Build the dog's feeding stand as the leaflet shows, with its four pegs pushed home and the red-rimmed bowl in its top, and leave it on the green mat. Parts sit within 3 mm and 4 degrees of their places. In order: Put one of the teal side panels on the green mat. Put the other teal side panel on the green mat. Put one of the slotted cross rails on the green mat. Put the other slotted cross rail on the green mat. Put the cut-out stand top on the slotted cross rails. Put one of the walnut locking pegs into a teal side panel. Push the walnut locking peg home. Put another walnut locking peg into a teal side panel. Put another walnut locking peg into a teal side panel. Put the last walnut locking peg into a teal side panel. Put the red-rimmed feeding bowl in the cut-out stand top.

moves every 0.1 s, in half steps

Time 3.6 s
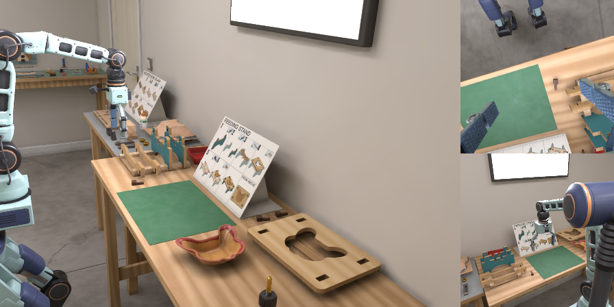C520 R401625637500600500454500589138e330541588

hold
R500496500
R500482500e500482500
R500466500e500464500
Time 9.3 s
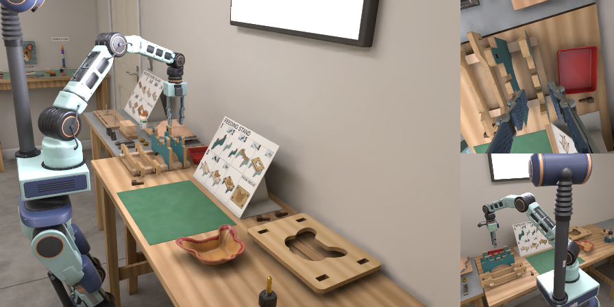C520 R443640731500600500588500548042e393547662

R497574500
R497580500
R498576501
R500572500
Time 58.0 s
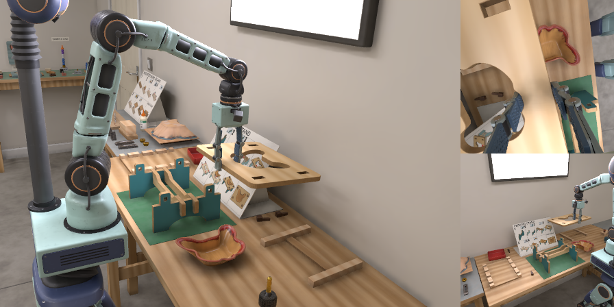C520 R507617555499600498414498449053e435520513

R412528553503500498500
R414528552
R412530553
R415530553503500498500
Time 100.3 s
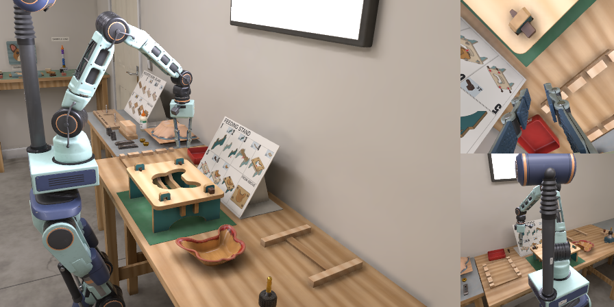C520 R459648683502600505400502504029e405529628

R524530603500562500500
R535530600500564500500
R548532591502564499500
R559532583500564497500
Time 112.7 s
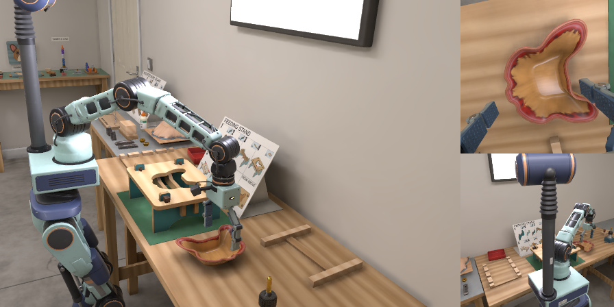C520 R505667528500600500444499583138e433572570

R500554500
R500542500
R500522500
R500506500
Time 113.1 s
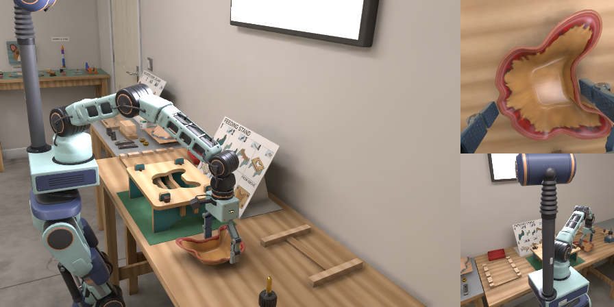C520 R505678528500600500444499583138e434576570

hold
hold
R500500500500500500460
R500500500500500500460
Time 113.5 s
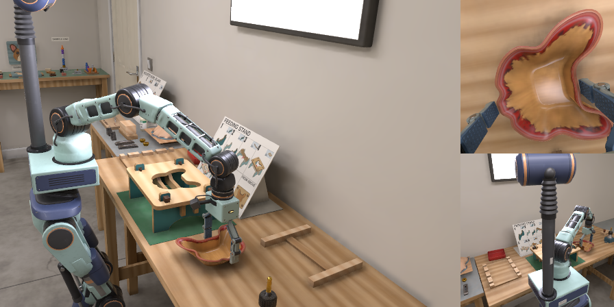C520 R505678528500600500444500583135e434576570

R500500500500500500460
R500500500500500500460
R500500500500500500490
R500500500500500500490
R500500500500500500490
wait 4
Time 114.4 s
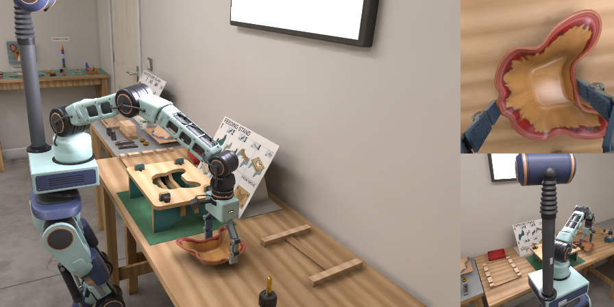C520 R505678528500600500444500583129e434576570

R500468500
R500432500
R500402500
R498394504500502500500
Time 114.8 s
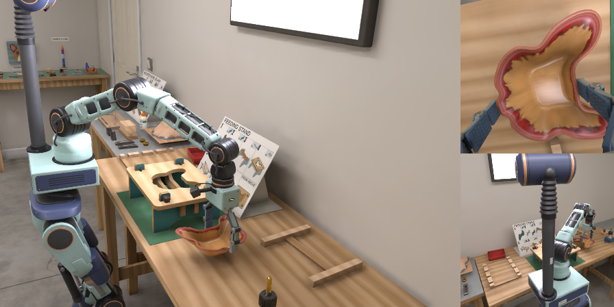C520 R505666528500600500444500583129e432570571

R495392513500508500500
R490396527500514500500
R482412550501524502500
R473428569501534502500
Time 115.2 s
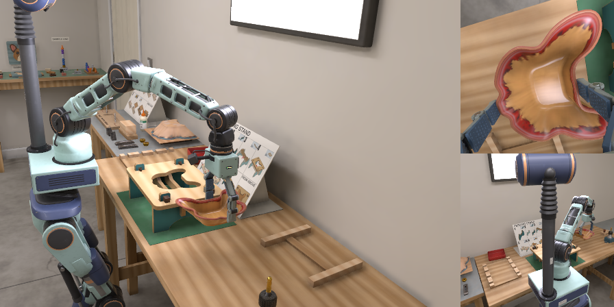C520 R502644534501600500454500589129e427557577

R468450582501542502500
R465468589501546502500
R463482593501548502500
R462486591501548502500
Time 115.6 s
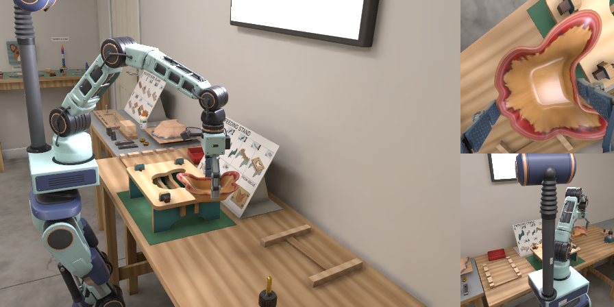C520 R495637553500600499486501599129e419541590

R462490591503548500500
R459492588503548500500
R455492589501548502500
R456492586501548502500
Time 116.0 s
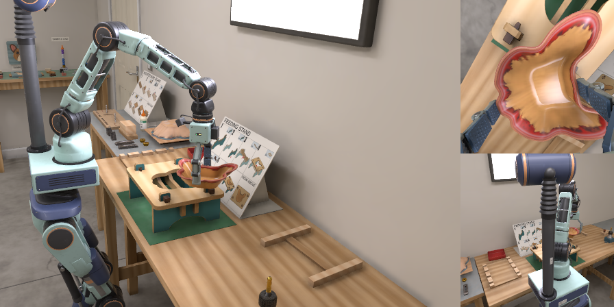C520 R487635570501600499518500598129e409531602

R453494585501548502500
R448496582501548502500
R444496577503548500500
R440498575503548500500
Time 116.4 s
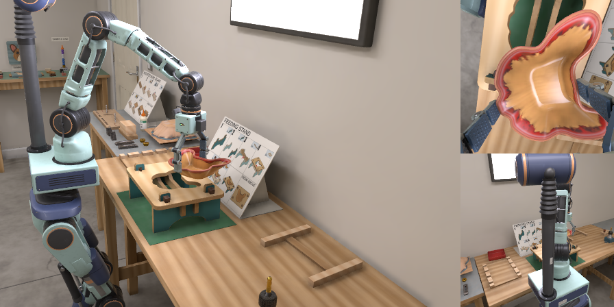C520 R476634588500600499552501586129e398525611

R433502572501546502500
R427508569501548502500
R423520557501546502500
R428534547501540502500
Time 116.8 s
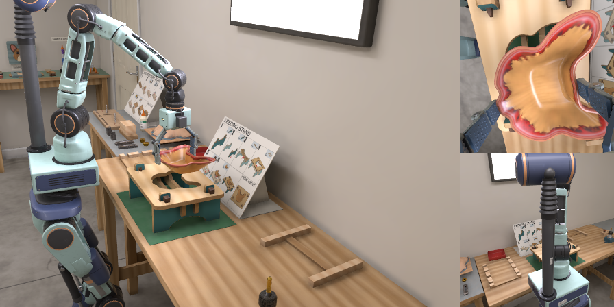C520 R458636604500600499581500558129e384520616

R454548528503524500500
R479552512503510500500
R494534502501504502500
hold
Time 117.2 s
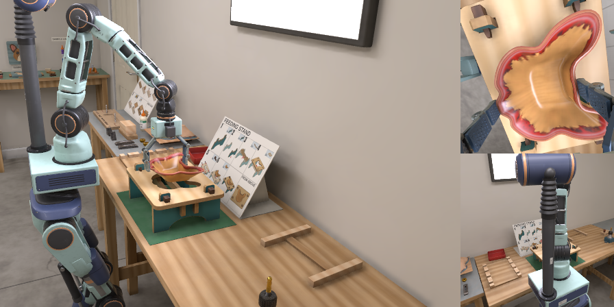C520 R452645608500600500587500549129e384520616

R500498500
hold
hold
hold
